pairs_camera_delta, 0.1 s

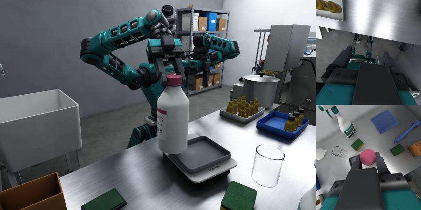R 40 -68 509, 21 90 -37, -95 11 -28, 42. L 193 -92 900, 1 94 35, -77 23 -60, 94. Camera 403, -1 -94 -35

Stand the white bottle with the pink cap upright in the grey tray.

R: position x=+47 y=-4 z=+6 rotation rx=+0.0 ry=-3.7 rz=-1.4 grip=-10 | L: position x=+0 y=+0 z=+0 rotation rx=+0.0 ry=+0.0 rz=+0.1
